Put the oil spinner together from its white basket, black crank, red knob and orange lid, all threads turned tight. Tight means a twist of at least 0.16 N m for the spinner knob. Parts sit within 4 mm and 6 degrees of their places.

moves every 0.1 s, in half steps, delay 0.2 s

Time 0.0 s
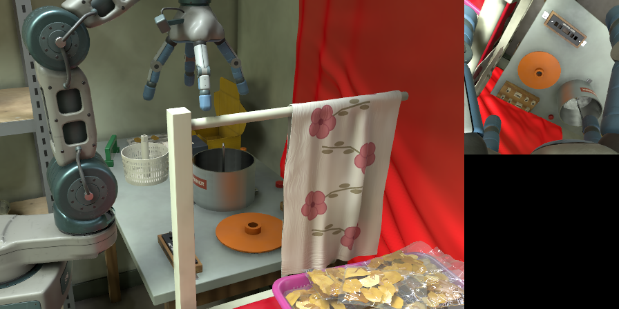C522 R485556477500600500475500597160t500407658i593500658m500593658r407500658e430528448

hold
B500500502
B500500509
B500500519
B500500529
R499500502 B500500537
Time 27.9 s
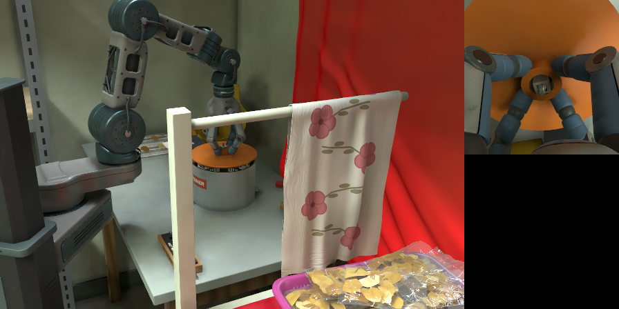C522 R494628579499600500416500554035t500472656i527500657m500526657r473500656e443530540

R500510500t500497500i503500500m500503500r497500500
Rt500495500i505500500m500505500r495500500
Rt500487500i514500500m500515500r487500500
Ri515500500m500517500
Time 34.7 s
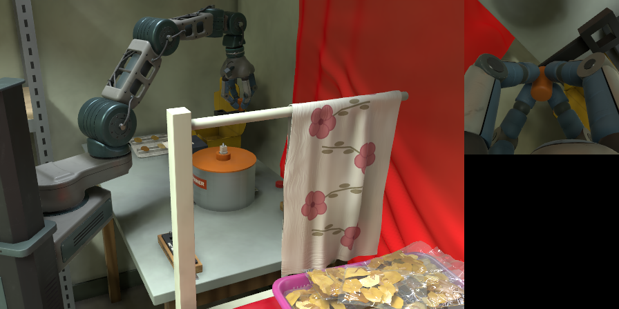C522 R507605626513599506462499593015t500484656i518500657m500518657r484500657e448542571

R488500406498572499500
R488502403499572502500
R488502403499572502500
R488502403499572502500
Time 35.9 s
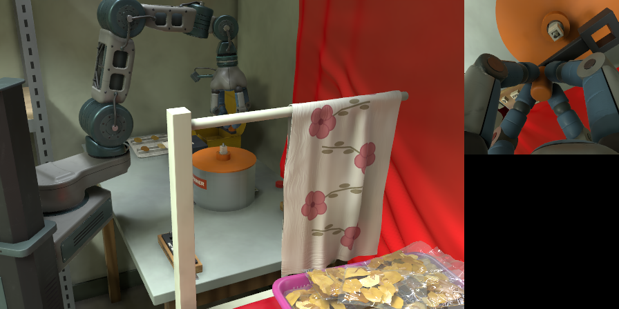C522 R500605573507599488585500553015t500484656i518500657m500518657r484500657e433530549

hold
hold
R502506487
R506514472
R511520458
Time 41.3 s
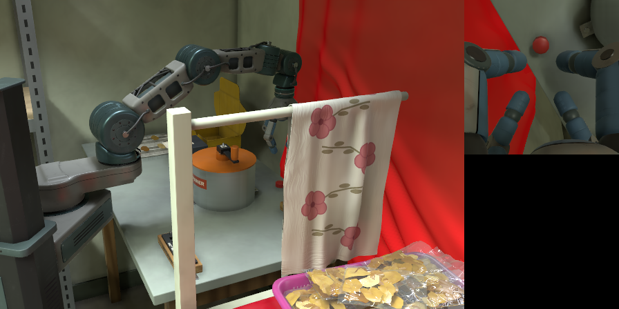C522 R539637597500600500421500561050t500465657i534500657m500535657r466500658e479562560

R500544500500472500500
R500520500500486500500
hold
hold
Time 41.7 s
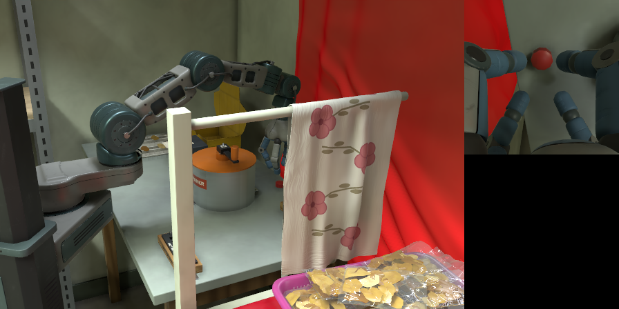C522 R539649597499600500407500536050t500465657i534500657m500535657r466500658e481566560

hold
R500516500
R500532497t500504500i496500500m500495500r506500500
R500546497
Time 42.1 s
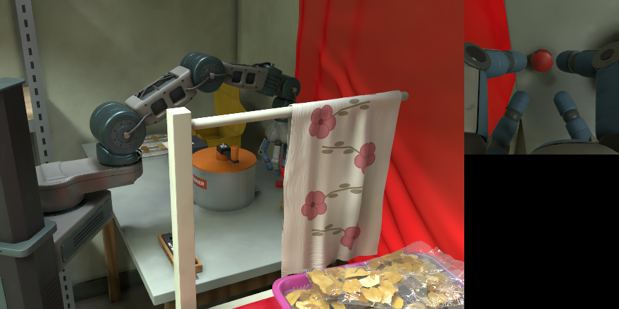C522 R539650598500600500406500535050t500465657i534500657m500535657r466500658e481566560

R500550500t500504500
R500544500t500504500i496500500m500495500r506500499
R500530500t500504500i496500500m500495500r506500499
R500514500t500504500i496500500r505500500
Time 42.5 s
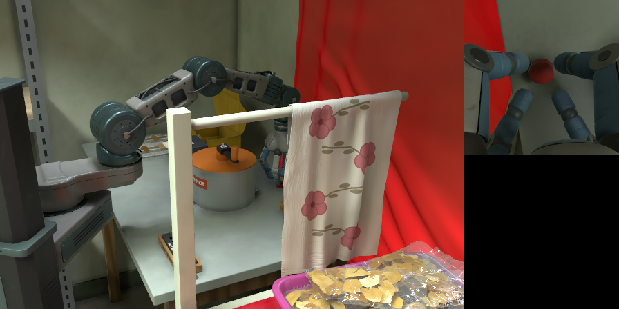C522 R539659597499600500406499535042t500469657i531500657m500530657r471500658e483570561

R500504500t500504500i496500500m500495500r504500500
Rt500504500i496500500m500495500r504500500
Rt500504500i496500500m500495500r505500500
R500500500t500504500i501500500m500499500r499500500
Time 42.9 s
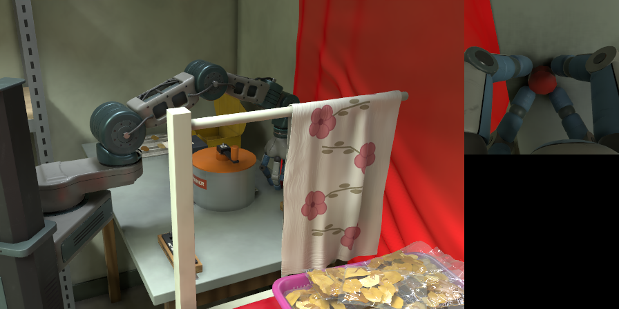C522 R539662597500600500406500535032t500474657i527500657m500525657r477500657e483571561

Rt500504498i494500497m500493497r506500497
Rt500510495i483500492m500483491r517500491
Rt500516491i474500486m500474485r526500485
Ri474500487m500473485r526500486
R500498500
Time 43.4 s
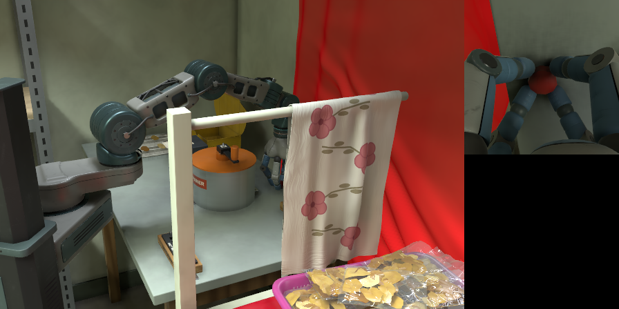C522 R539662597500600500406500535026t500477657i525500657m500523657r479500657e483571561

R500484500r524500487
R500464500
R500436500
R500414500
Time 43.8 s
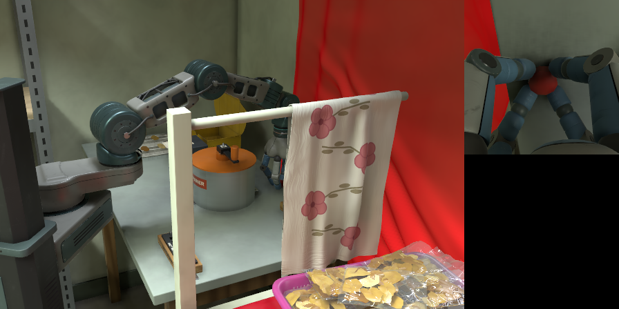C522 R539660597500600500406500535025t500478656i524500657m500522657r480500656e482569561

R500396500
R498390499
R497388500
R494390498
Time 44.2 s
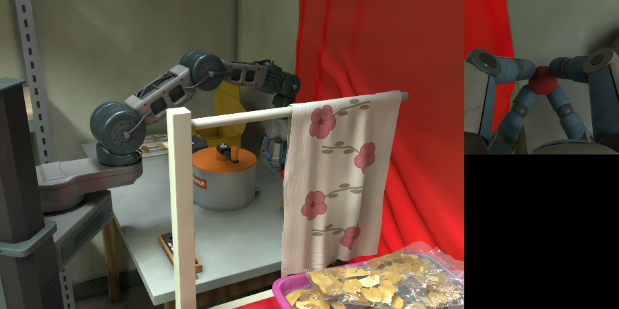C522 R540641597500600500406500535025t500478656i524500657m500522657r480500656e479562559

R482392494
R465398486500498500500
R444412478500488500500e456432465
R426430469499478502500e443424450
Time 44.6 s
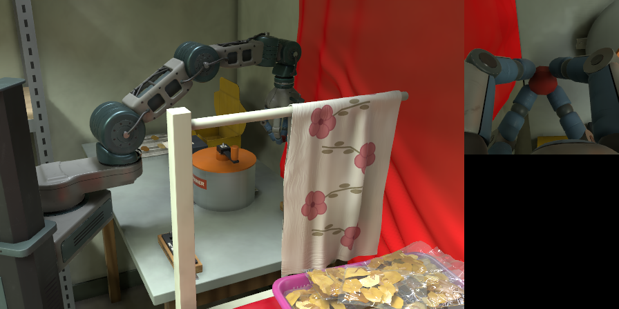C522 R537618596500600500406500535025t500478656i524500657m500522657r480500656e475554557

R410454463499472502500e429422442
R400474460499470502500
R394490458499470502500
R397498458499472502500
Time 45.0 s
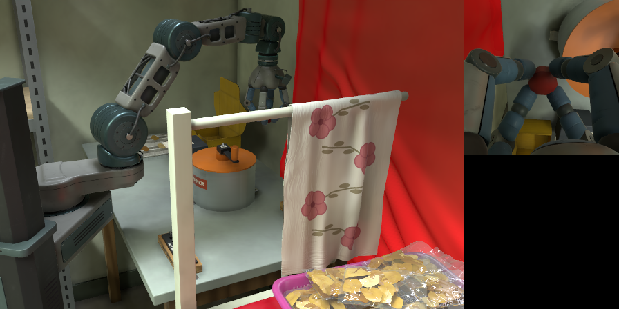C522 R521605590501600500402501520025t500478656i524500657m500522657r480500656e460537545

R406502462499472502500
R420506467499474502500i474501486m501474485r523501487
R447516478499480502500
R471524488499488502500
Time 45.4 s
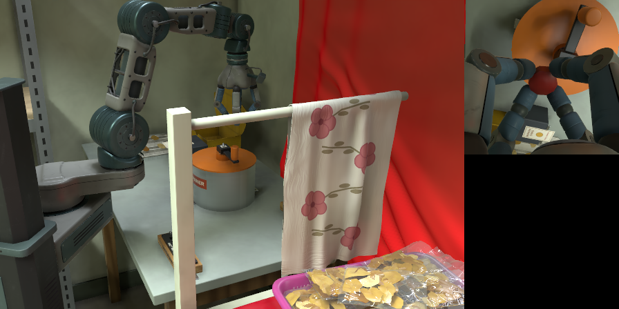C522 R500604581501600500400501499025t500478656i524500657m500522657r480500656e444529532

R490520497
hold
hold
hold
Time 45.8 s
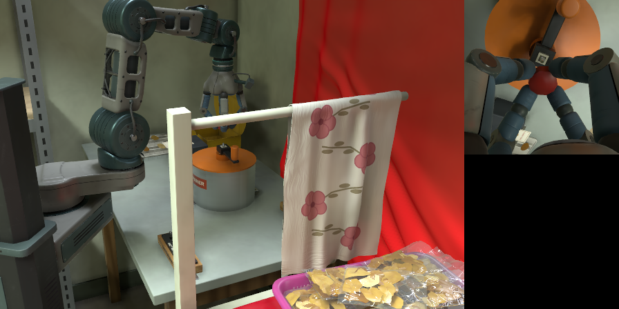C522 R494608579501600500400500492025t500478656i524500657m500522657r480500656e442529530

R500510500
R500524500i474501486m501474485r523501487
R500534500i474501486m501474485r523501487
R500538500t500514493i474501486m501474485r523501487
